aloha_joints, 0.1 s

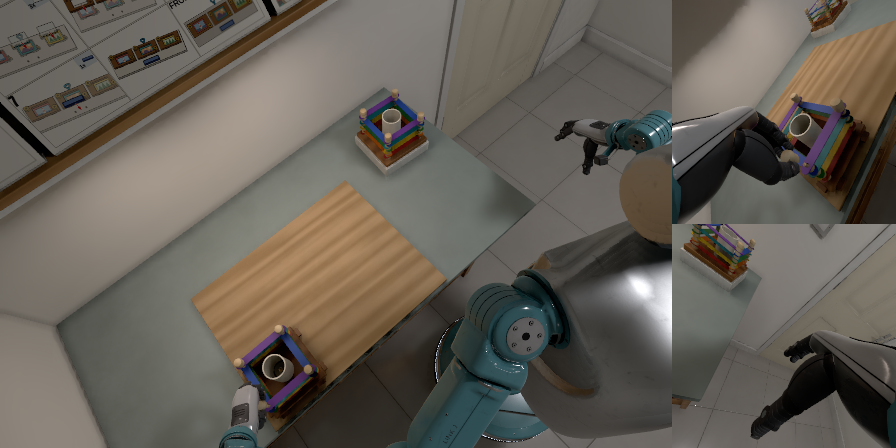R joints 13 17 -8 136 11 -104 18, 414 -228 169, 0 0 -100, 100 0 0, 96, tips 15 -12 123, 21 106 124, 4 106 125. L joints -47 41 82 74 94 -83 -66, 98 704 163, 3 0 -100, -100 3 -3, 16, tips 14 -30 124, 21 -61 125, 4 -61 125. Torso joints 339. Base. Camera -4 452 1070, 45 -4 -89, -31 -94 -12
[-0.815, 0.717, 1.431, 1.295, 1.635, -1.442, -1.154, 0.17, 0.014, -0.030, 0.124, 0.021, -0.061, 0.125, 0.004, -0.061, 0.125, 0.226, 0.292, -0.141, 2.377, 0.184, -1.808, 0.315, 1.00, 0.015, -0.012, 0.123, 0.021, 0.106, 0.124, 0.004, 0.106, 0.125, 0.339, 0.000, 0.000, 0.000]

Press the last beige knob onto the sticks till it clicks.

[-0.798, 0.704, 1.407, 1.288, 1.626, -1.427, -1.174, 0.01, 0.015, -0.034, 0.123, 0.021, -0.058, 0.124, 0.004, -0.062, 0.125, 0.226, 0.292, -0.142, 2.377, 0.184, -1.808, 0.315, 1.00, 0.015, -0.012, 0.123, 0.021, 0.106, 0.124, 0.004, 0.106, 0.125, 0.339, 0.000, 0.000, 0.000]
